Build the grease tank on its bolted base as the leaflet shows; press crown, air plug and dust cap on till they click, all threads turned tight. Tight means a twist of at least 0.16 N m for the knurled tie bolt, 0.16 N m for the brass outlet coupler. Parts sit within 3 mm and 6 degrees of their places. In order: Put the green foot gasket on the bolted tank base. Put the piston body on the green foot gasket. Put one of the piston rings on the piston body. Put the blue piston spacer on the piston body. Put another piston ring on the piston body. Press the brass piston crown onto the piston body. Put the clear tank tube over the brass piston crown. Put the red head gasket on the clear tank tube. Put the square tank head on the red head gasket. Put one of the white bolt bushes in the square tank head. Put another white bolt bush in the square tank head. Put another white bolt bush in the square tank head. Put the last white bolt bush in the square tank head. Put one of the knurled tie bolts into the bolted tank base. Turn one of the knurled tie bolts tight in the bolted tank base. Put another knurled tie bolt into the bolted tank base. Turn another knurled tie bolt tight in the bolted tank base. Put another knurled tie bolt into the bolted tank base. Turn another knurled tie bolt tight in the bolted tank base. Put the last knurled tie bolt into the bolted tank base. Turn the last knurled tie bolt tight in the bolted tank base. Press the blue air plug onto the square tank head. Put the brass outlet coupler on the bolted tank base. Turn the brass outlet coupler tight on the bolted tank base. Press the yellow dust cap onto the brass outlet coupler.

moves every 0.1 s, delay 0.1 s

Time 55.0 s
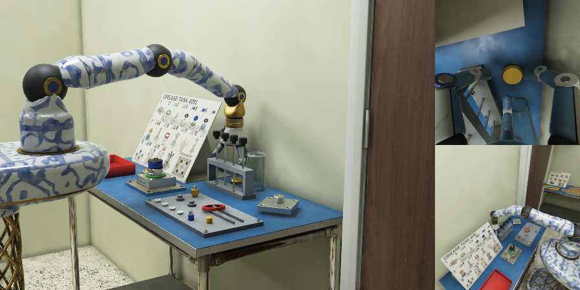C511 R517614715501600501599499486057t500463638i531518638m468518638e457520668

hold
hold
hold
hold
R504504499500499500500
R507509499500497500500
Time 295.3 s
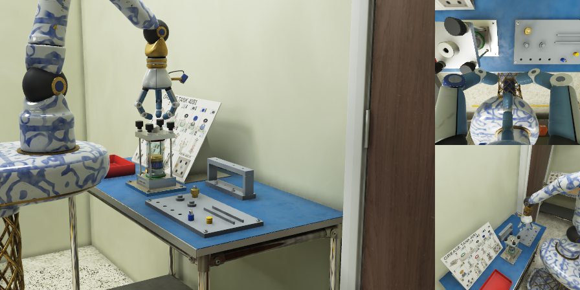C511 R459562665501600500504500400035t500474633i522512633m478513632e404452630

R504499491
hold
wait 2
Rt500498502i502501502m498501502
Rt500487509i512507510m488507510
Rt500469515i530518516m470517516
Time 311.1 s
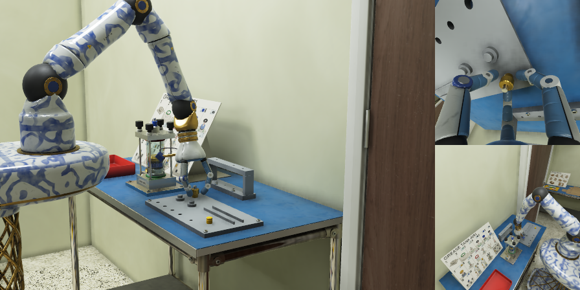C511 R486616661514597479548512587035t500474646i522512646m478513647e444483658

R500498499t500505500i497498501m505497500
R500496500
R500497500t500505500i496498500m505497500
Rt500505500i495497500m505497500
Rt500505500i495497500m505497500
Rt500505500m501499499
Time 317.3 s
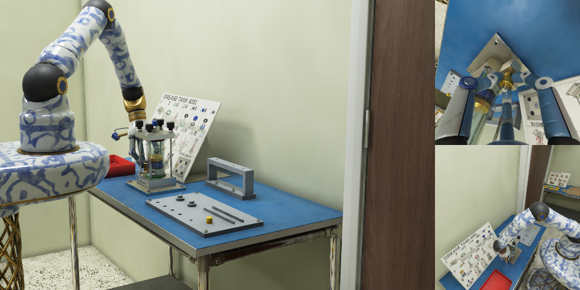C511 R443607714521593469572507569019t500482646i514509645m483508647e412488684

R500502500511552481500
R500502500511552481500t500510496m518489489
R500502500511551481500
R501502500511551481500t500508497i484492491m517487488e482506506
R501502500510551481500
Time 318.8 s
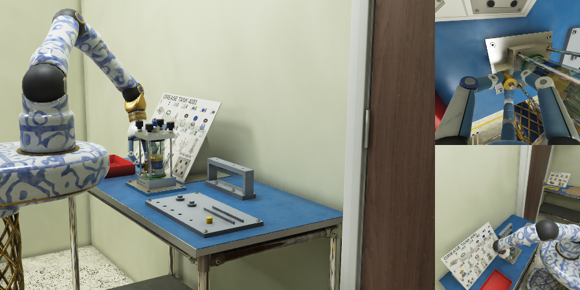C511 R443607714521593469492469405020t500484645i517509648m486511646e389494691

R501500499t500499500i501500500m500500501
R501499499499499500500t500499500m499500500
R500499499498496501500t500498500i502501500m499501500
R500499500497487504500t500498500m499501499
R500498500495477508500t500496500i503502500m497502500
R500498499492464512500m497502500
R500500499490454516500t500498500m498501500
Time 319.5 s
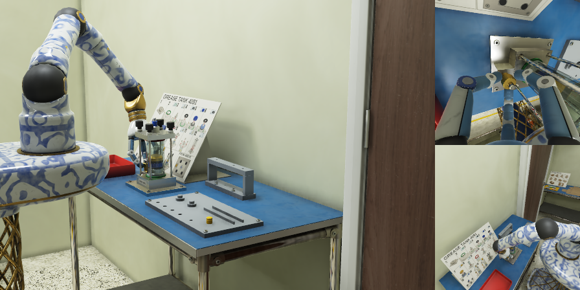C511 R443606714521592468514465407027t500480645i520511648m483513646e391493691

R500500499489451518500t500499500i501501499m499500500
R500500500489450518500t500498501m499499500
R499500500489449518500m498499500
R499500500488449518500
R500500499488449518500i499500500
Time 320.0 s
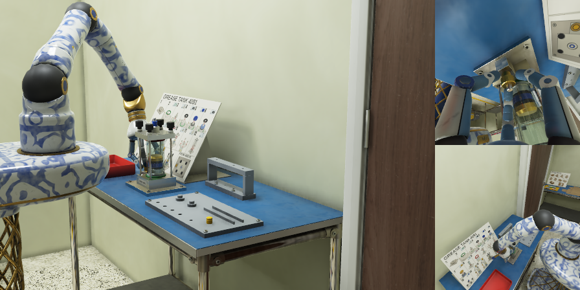C511 R443607714522592468590468469032t500477646i522512647m480513646e400489688

R500500499489450519500
R500500499489449519500
R501500499489449518500
R501499500489450518500
R501499500489449518500
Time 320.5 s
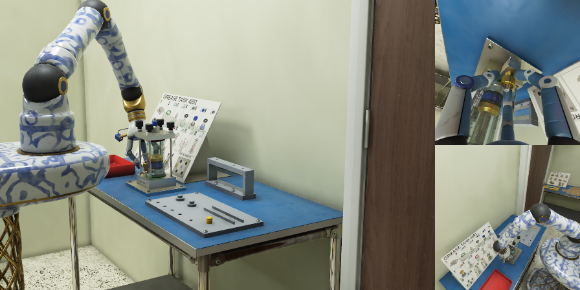C511 R443607713522592468577504564032t500476646i521512647m479513646e411487684

R500500500489449518500
R500500499488449518500
R501500500488449519500
R502501499489453517500
R501500499494472510500
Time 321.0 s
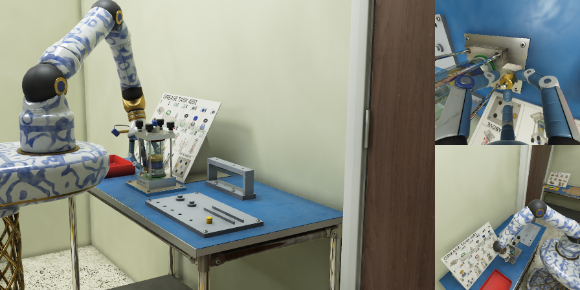C511 R443607713521592468484536592032t500477646i521512647m479513646e421488681

R499500500498491503500
hold
hold
Rt500502501i497498500m501499501
Rt500505501i495497500m503498501
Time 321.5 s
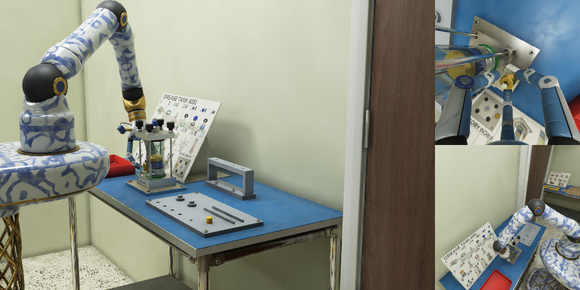C511 R444607713522592468458539582032t500476646i521512647m479513646e423489680

R500500499500501500500t500505500
Rt500506500i495497500m505497500
R501499500501502500500t500507500i497499500m505497500
R501499500501504499500t500502499i498499499m502499499
R500500500502510496500t500509495i488493493m511493494
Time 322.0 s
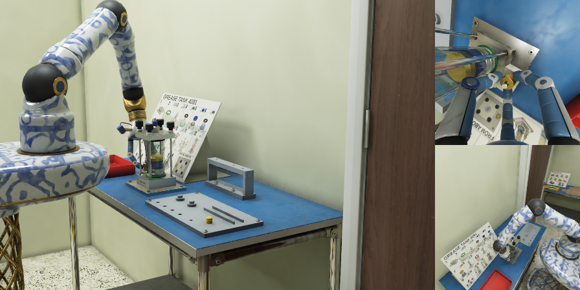C511 R444607713521592468461538584023t500482648i517510648m483511648e423488680

R500501500504520493500t500516490i478487486m520487487
R499500500508534488500t500522488i471484481m526483482
R500499500510546483500t500521488i473486482e487497504
R500499500511551482500m524484483
R500499500511551481500i473487483
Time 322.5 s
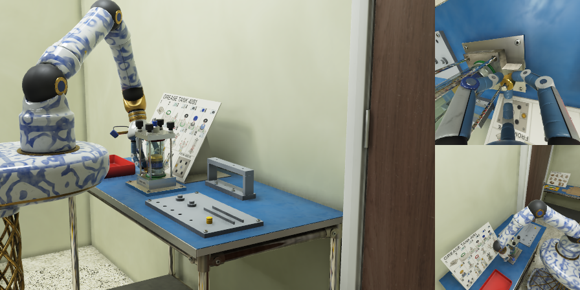C511 R443607713521592468523528593019t500484646i516507646m485511647e419488682

R500499500511552481500t500520489i473488484m524483482
R500499500511551481500
R500499500511551480500t500519490i472489484m524482481
R501499500511551480500
R501500500511551480500t500518491i471490483m524480480
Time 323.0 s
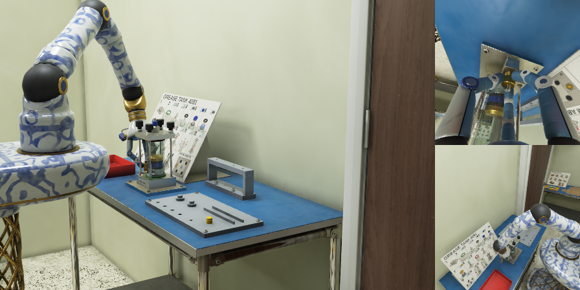C511 R443607713520593468595490530019t500486645i517507646m485512647e409488685

R502500500510551480500t500517491i470490482m524479480
R502499500510552480500
R502499499510552480500t500515493i469489481
R502500498510551480500
R502500498510551481500
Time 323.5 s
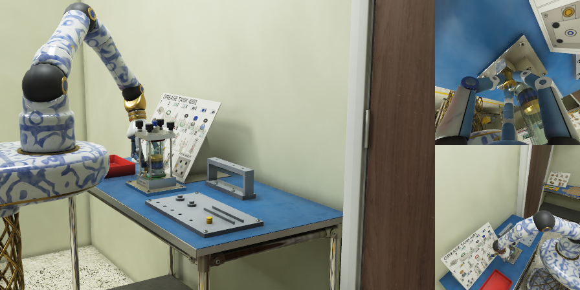C511 R443607714520593468566463434018t500487643i516509647m485512647e398490688

R502500497510551481500t501514494i469488479m525478479
R502500497509548481500m524479480
R501500497505530488500
R500501498501510495500
Ri468489478m523480482
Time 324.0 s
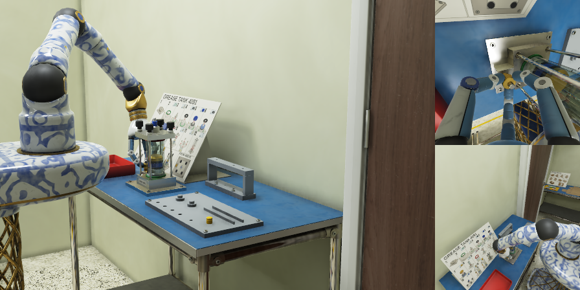C511 R444606714520593469492470405018t500486645i516509648m485511646e389494691

hold
Rt501512495i475491485m519486488
Rt500504498i491497496m507494497
Rt500499500i501500500m500500501
R500501498499498500500t500499500i501501500m499500500
R500501498498495501500t500498500i501501500m499501500
R500501498496486504500t500498500i501501499m498501499
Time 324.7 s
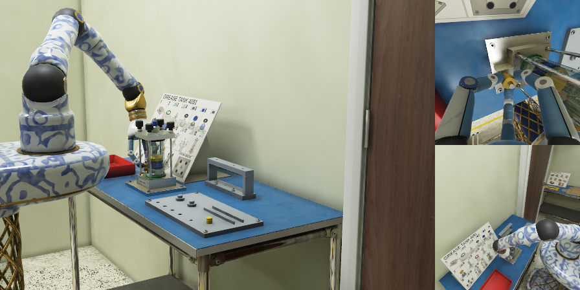C511 R443606714521593469493469405023t500483645i518510648m483512646e389494691

R500501498494476508500t500495500i505503499m496502499
R500500499492464513500t500494501i504502499m495502500
R499500499490454517500t500493501m497500501
R499500499489450518500t500496501i500500499m499499501
R500500500489449518500t500499501
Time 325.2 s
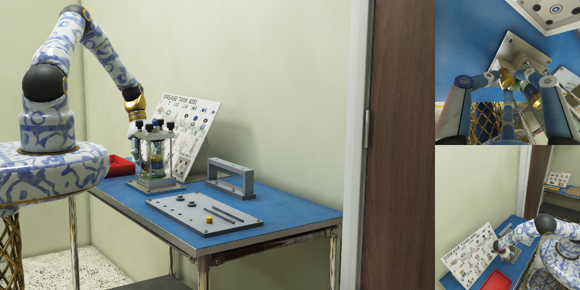C511 R443607713521592468557462428034t500475646i522512647m479514646e394491690

R500500500489449518500m500499500
R500500500489449518500
R500499499489450518500e522495493
R500500499489450518500
R500500500489450518500
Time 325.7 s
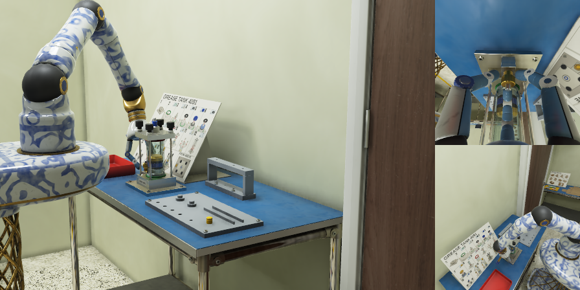C511 R443607713521592468597484519033t500475647i521512646m479512647e405488686

R500500500489449518500
R501500500489450518500
R500500499488449518500
R500500500489449518500
R500499500489450519500
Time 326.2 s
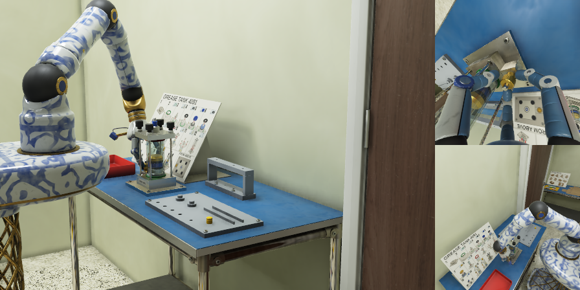C511 R443607713522592468535523591033t500475647i521512646m479512646e415488683

R501499499489450518500
R502500499489452517500
R500500500494471510500
R500501500
R500500499499499501500
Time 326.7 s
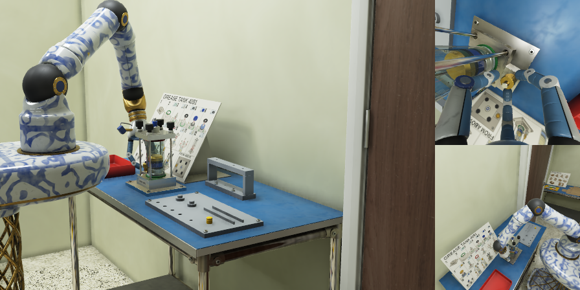C511 R444607713522592468458538583033t500476647i521512646m479512646e424489680

hold
hold
hold
Rt500503500i498499500m502499500
R500500500t500505500i496498500m504498500
R500500500501501500500t500505500
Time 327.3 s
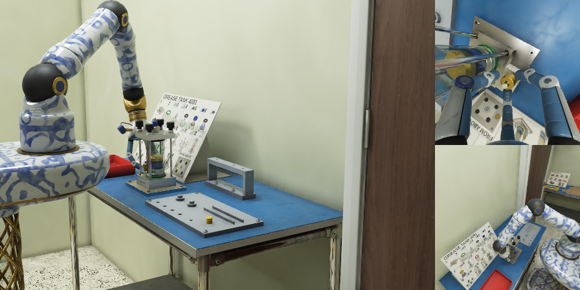C511 R444607713521592467458539582032t500476647i521512646m479512646e424489680

Rt500505500i496498500m504498500
R500500500500501499500t500505500i496498500m504497500
R500500500501503498500t500501500i499500500m504497500
R499500500503511496500t500508496i490495495m509495495
R500500500504520493500t500516491i481489488m518489488
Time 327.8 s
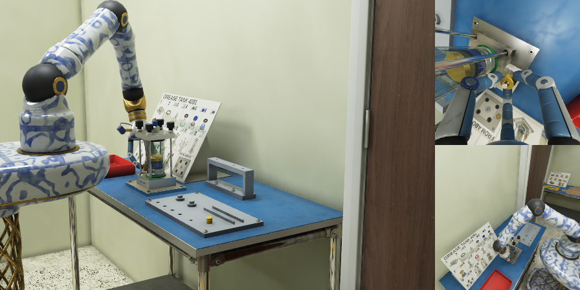C511 R444607713522592468461538584023t500482648i518510647m483510647e424489680

R500500500507534488500t500517491i480489488m519489487
R499500500510546484500t500515493i481490490m517489490
R499499500511550482500t500515492i480491490m518488489
R500499500511551481500t500516492m519487488
R500499500511551481500t500517491i478491488m521486486
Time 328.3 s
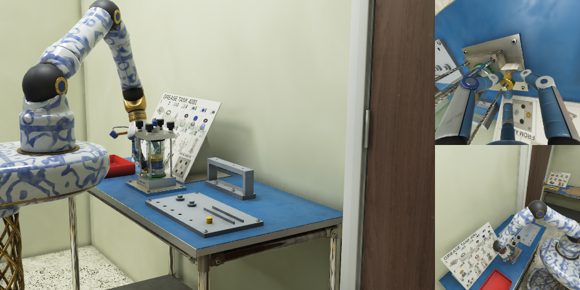C511 R443607713521592468533524591020t500483646i516508645m485510647e417488683

R500500500511551481500t500517491i477490487m522485484
R500500500511552481500t500518490i475490485m524483482
R501499500511551481500m524482481
R501499500511551480500t500516492i474490485e482502506
R501499500511552480500t500516492i473490484m525480480
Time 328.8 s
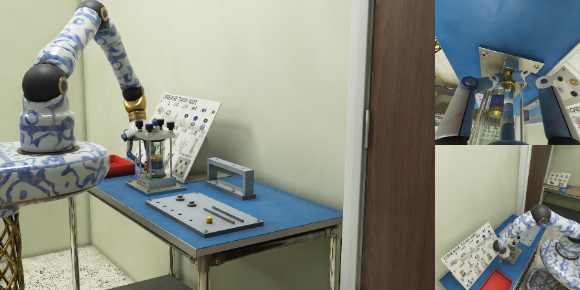C511 R443607713520593468597486520019t500486644i517508645m485512647e407488686

R502499500510552480500
R502499500510552480500
R502499499510551480500t500514493i472489482m524479480
R502499499510551480500
R502500498510551481500t500513494i471489482m525479479
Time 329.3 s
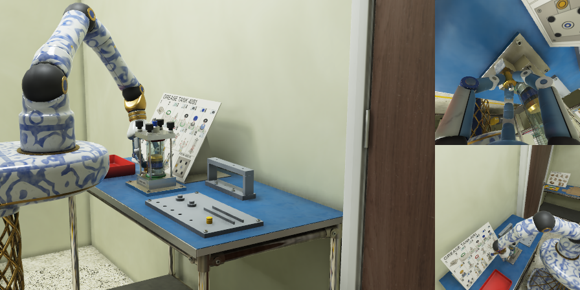C511 R443607714520593469558463427018t500487643i516509646m485512647e397490689

R502500498510547482500
R501499498505529488500i470490480m523480481
R501500498501510495500
hold
hold
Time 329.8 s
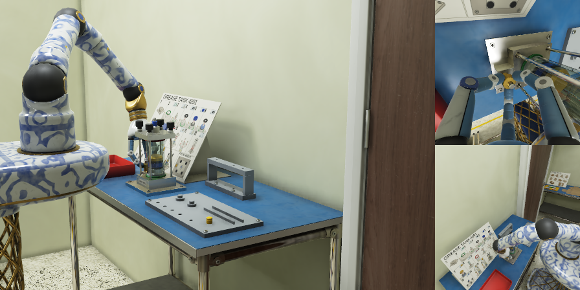C511 R443606714520593469492470405018t500486644i517509647m486511645e389494691

Rt500508497i484494492m512489493
Rt500501500i500499500m501500500
R500500499498498499500t500499500i501500500m500501500
R500501499498495501500t500499500i501501500m499501500
R500501498497486504500t500498499i501501499
R500501498494476508500t500498500i502501499m498501500
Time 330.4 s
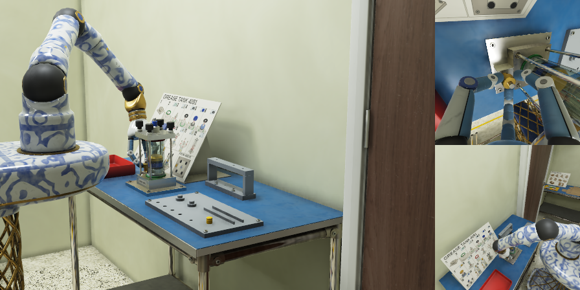C511 R443606714521592468495469405023t500484645i519510648m484512646e389494691

R500500499491464513500t500497500m498501500
R499500500490454517500i502501500
R500500499489450518500t500499499m500500499
R500500499489449518500
R499500500489449518500m501500500
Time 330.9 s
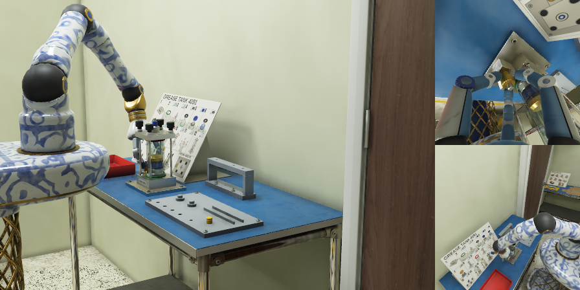C511 R443607714521592468566462435028t500480645i521511647m482513646e397491689

R499500500489449518500t500501500
R500500499489450518500i501501500m500500501
R500500499489450518500
R500500500489449519500
R501499500489450518500t500499501i501501500m499500500
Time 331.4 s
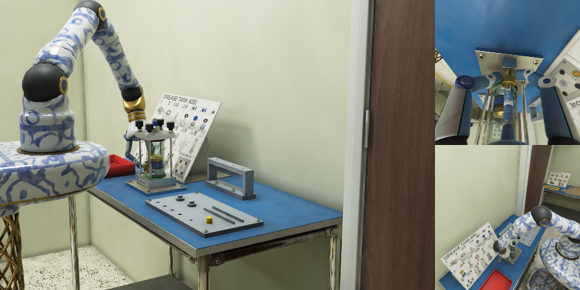C511 R443607713522592468595488529028t500480644i521512647m482513646e407488686

R501499500489450518500t500497502
R500500499489449518500m498499500
R500500499489449518500t500497501i500500499
R500500500488450518500i499500499m498500500
R501500500488450518500
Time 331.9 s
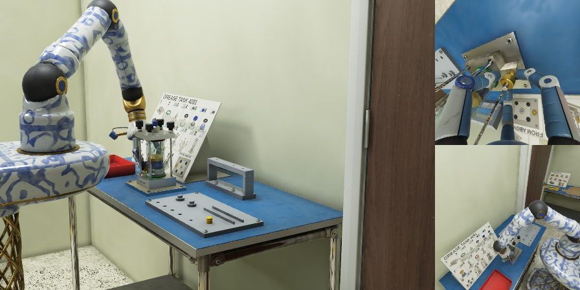C511 R443607713521592468526526593031t500478646i522512647m480512646e417487682

R502500499490453517500
R500500499494471511500t500499500
hold
R500500500500499500500
hold
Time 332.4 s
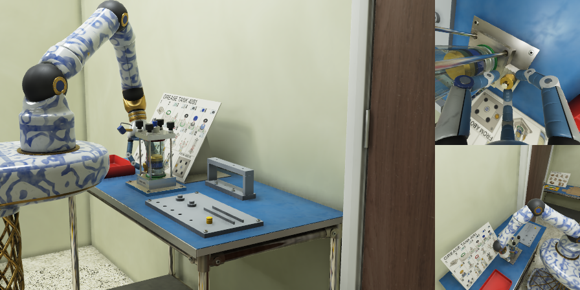C511 R443607713521592468458538582033t500476646i521512646m479513646e424489680

Rt500502500i498499500m501499500
Rt500504500i496498500m503498500
hold
R500500500500501500500t500504500i496498500m503498500
Rt500504500i496498500m503498500
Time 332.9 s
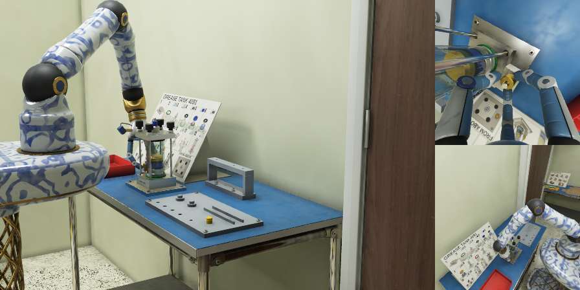C511 R444607713521592468459538583026t500479646i518511646m481511646e424489680

R500500500500501500500i496498500m503498500
R500500500501503499500t500499500i501500500m503498500
R500500500503511496500t500504498i494496497m505497498
R500500500504520493500t500513494i484491491m514491492
R500500500507534488500t500516492i480490488m517489489
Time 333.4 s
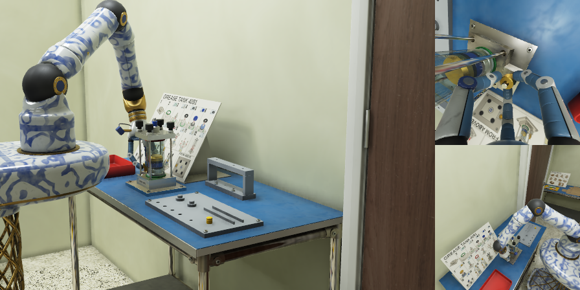C511 R444607713521592468471537588022t500481646i517509646m484510646e423488680

R500500500510546483500t500515493i481490489e487498504
R500499500511551481500t500515493i480491489m517489489
R500499500511551482500t500517492i478490488m520487487
R500499500511551481500t500518491i476489486m522485485
R500499500511552481500t500519490i474488485m524484483
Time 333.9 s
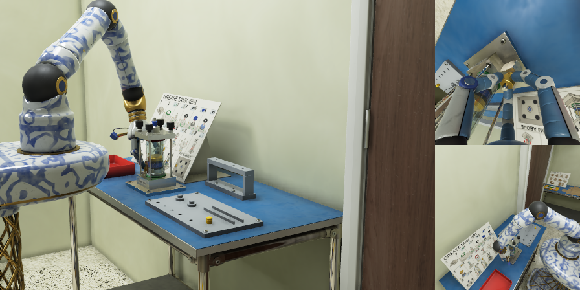C511 R443607713520592468561514578019t500483645i516507645m485510646e416488683

R500500500511551481500m524483482
R501499500511551481500t500517491i474489484m524482481
R501499500511551480500t500514494i476491487m521482484
R501500500511552480500t500510496i478493489m518483486
R502500500511551480500t500511495i476491486m521481483
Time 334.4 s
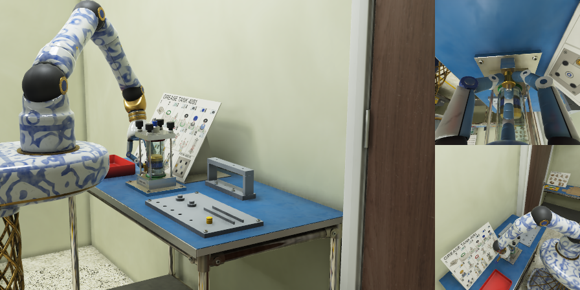C511 R443607714520593468596476489019t500486644i516508646m484512647e405488686

R502500499510551480500t500513494i473489483m524480480
R502500499510551481500i473488482m526480479
R502500499510551481500
R501500498510551481500m525480480
R501500498509548482500
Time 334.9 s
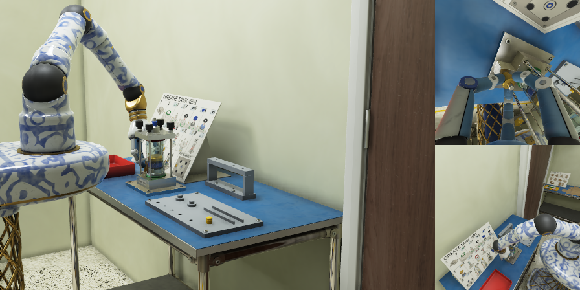C511 R443607714520593469530464412018t500486643i515509647m485511646e395491690

R501500499505529488500i471489481m523481482
hold
R501501499500501498500
Ri470490480m522481483
hold
